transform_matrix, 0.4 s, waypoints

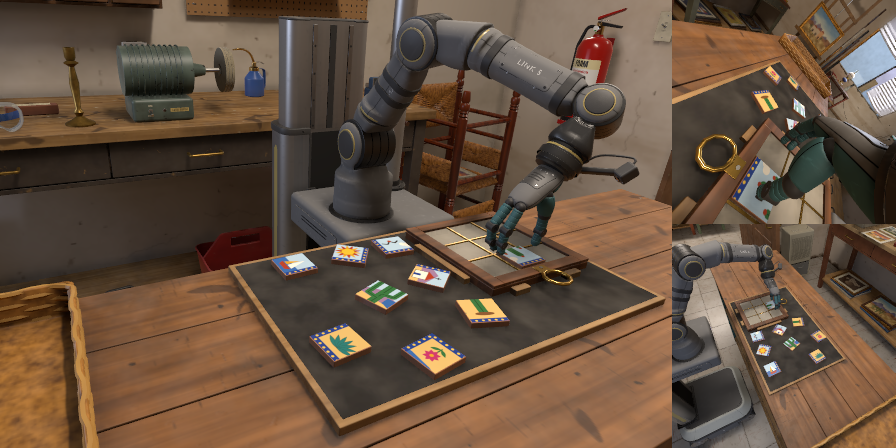R 499 -8 65, -4 0 -100, -6 -100 0, 60, tips 12 3 105, 17 76 105, 3 76 105. Base. Camera 927 -573 372, -79 46 -41, 49 87 5
matrix: 0.997 -0.060 -0.040 0.499 -0.060 -0.998 0.000 -0.008 -0.040 0.002 -0.999 0.065; gripper: 0.060; thumb: 0.012 0.003 0.105; index: 0.017 0.076 0.105; middle: 0.003 0.076 0.105
base: 0.000 0.000 0.000

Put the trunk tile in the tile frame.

matrix: 0.950 -0.314 0.001 0.552 -0.314 -0.950 -0.003 -0.122 0.001 0.002 -1.000 0.056; gripper: 0.061; index: 0.018 0.075 0.105
